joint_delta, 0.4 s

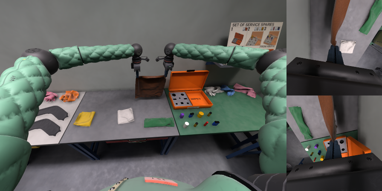R joints 95 46 -100 95 92 -84 -40, 840 -265 1127, 0 0 -100, 100 -2 0, 2. L joints 93 22 -96 87 92 -85 -26, 845 -21 1128, 0 0 -100, -100 2 0, 2. Torso joints 818. Base. Head -5 44. Camera 150 -10 1580, 71 -6 -70, -9 -100 0

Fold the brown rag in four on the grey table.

R500499501501500499501499 L499498500498500500500498 B500500500 E499500
